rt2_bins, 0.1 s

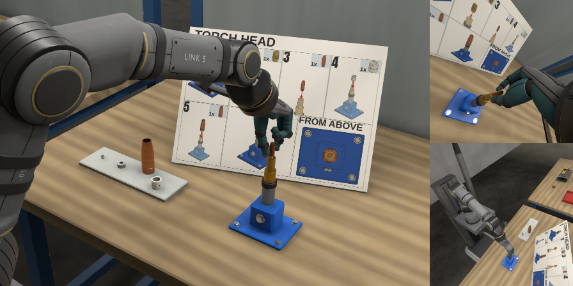R 555 -124 175, 0 -1 -100, 97 -25 1, 5, tips 13 27 105, 14 53 106, 5 37 61. Base. Camera -166 -500 660, 71 49 -51, 57 -82 2

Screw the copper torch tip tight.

0 128 128 128 128 128 128 251 126 130 128 130 127 128 128 128 128 128 128 128
